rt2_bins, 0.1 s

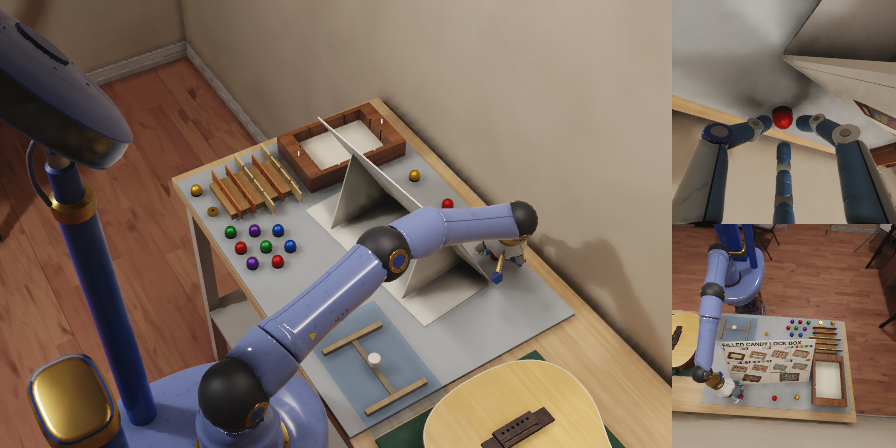R 771 163 48, 29 39 -87, -25 91 33, 33, tips 0 -24 147, 21 12 147, -21 12 147. Base. Camera -175 -678 1441, 36 58 -73, 85 -53 0

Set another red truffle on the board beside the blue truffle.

0 128 128 128 128 128 128 197 128 128 128 128 128 128 128 128 128 128 128 128
